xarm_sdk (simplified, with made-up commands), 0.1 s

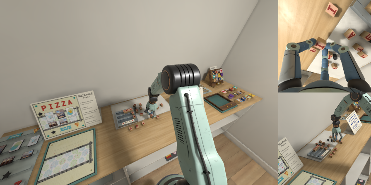R 500 -121 76, 0 0 -100, 100 0 0, 19, tips 0 -34 147, 8 5 146, -7 5 146. Base. Camera 49 177 736, 73 -30 -62, -38 -93 0
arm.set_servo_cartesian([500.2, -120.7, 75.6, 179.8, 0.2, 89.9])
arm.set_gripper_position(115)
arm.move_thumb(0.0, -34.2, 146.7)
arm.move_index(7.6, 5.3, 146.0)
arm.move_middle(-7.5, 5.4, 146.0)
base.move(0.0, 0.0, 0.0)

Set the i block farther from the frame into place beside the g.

arm.set_servo_cartesian([530.8, -80.2, 80.6, 179.9, 0.1, 89.9])
arm.set_gripper_position(27)
arm.move_thumb(0.0, -25.8, 144.3)
arm.move_index(5.8, 0.0, 143.9)
arm.move_middle(-5.3, 0.0, 143.6)
base.move(0.0, 0.1, 0.0)
